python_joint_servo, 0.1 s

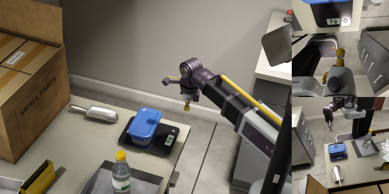R joints -58 96 52 76 0 -96 -42, 369 514 179, 0 0 -100, 98 18 0, 40. Torso joints 563. Camera -874 255 1306, 72 25 -65, 34 -94 2
arm.servo_j([-1.015, 1.669, 0.052, 0.076, 0.000, -1.670, -0.733])
arm.gripper.move(0.040)
torso.move(0.563)

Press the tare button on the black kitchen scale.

finish()
